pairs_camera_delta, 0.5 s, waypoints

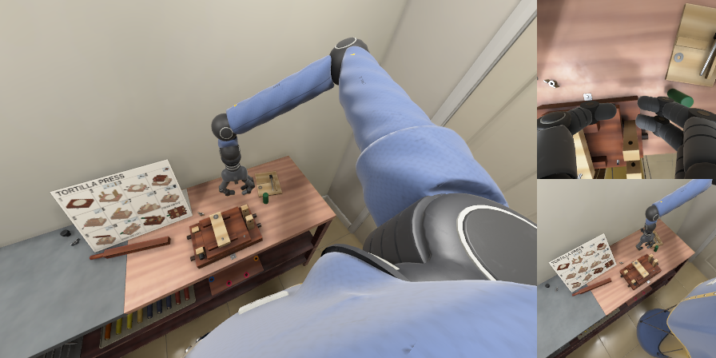R -147 66 871, 0 66 75, 97 -19 18, 29, tips 0 -26 159, 15 25 160, -15 25 160. Base. Head -30 49. Camera 1707, 0 -66 -76

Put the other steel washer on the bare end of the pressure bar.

position x=+70 y=-34 z=+83 rotation rx=+0.2 ry=+0.2 rz=+0.0 grip=-1 thumb thumb_x=+0 thumb_y=-1 thumb_z=+0 index index_x=+0 index_y=+0 index_z=+0 middle middle_x=+0 middle_y=+0 middle_z=+0 | base forward=+0 left=+0 turn_left=+0.0
